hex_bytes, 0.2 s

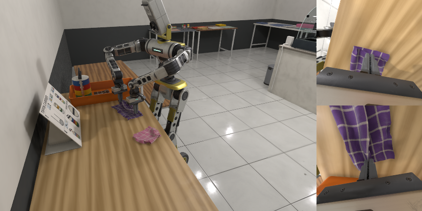R -297 715 1406, 0 100 0, -79 1 -61, 2. L -161 712 1227, 1 100 0, -80 1 -60, 2. Base. Camera 760, 0 48 88, 100 0 0

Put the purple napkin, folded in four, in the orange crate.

805898884800800800F568008A588A7FD7E67D6F3A800800800
